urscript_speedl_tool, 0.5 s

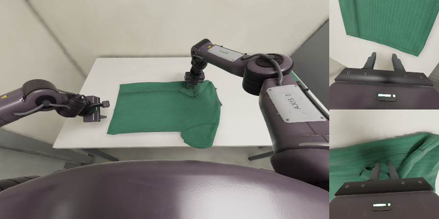R 179 574 533, 0 100 10, 100 0 0, 24. L -317 508 301, 0 91 42, 8 42 -90, 46. Base. Head 0 58. Camera 600, 0 85 53, 100 0 0

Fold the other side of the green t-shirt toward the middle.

speedl(in_tool([-0.054, -0.002, -0.002, 0.00, 0.00, -0.01]), a=5) # right
rq_move(146) # right
speedl(in_tool([0.000, 0.000, 0.000, 0.00, 0.00, 0.00]), a=5) # left
rq_move(148) # left
set_base([0.000, 0.000, 0.000])
set_head([0.00, 0.00])
